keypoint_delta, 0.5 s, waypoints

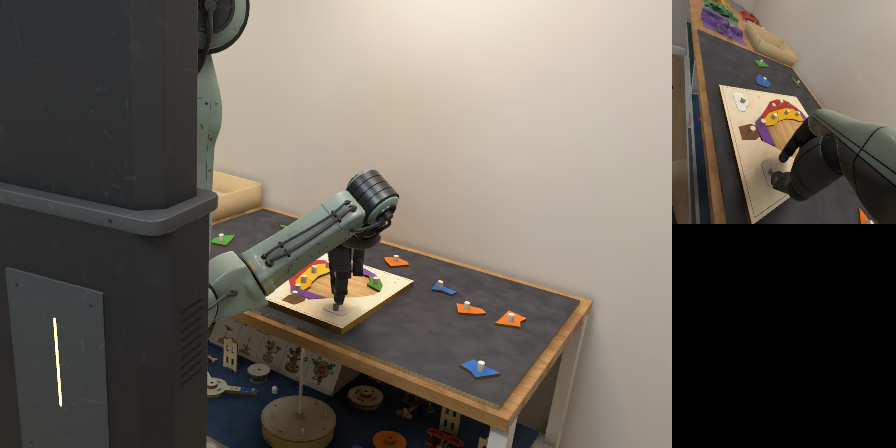R 43 513 1121, -1 100 2, -12 -2 99, 7, tips 20 38 148, 21 75 150, 8 53 87, -13 48 79. Base. Camera 579, 2 32 95, 100 -8 0

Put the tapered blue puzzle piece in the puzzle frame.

R659483393496500490504500500t500499501i500500500m500500503r500500501
